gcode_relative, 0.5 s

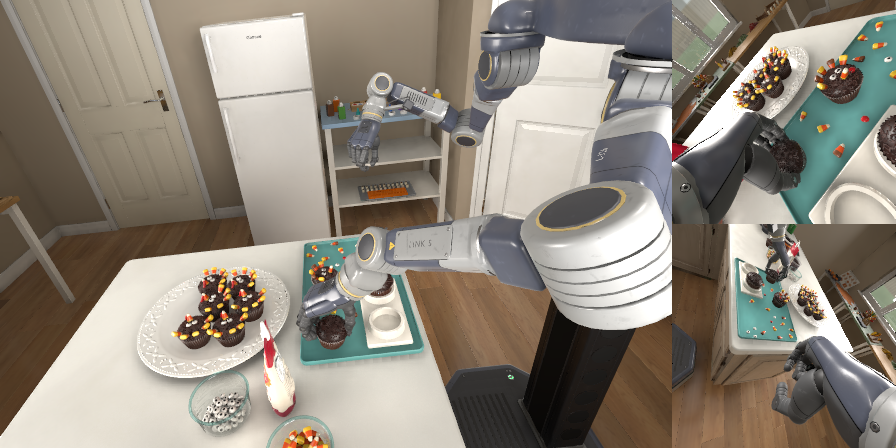R 389 -348 148, 0 0 -100, 58 81 0, 9, tips 17 30 106, 18 64 107, 6 44 74, -10 40 66, -21 39 60. L 531 142 38, 0 0 -100, -94 35 0, 46, tips 15 -14 125, 21 -75 126, 4 -75 126, -13 -74 122, -28 -75 110. Base. Camera 495 651 575, 1 -86 -52, -99 5 -10

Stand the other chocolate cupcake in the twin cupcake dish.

T1 G91 G1 X0.0 Y0.0 Z0.0 A0.0 B0.0 C0.0 S8.7
T2 G91 G1 X0.0 Y0.0 Z0.0 A0.0 B0.0 C0.0 S25.4
T2 M100 (thumb) 0.1 -3.7 -0.2
T2 M100 (index) 0.0 2.1 -0.5
T2 M100 (middle) 0.0 1.3 -0.4
T2 M100 (ring) 0.0 2.6 0.1
T2 M100 (little) -0.1 2.2 0.0
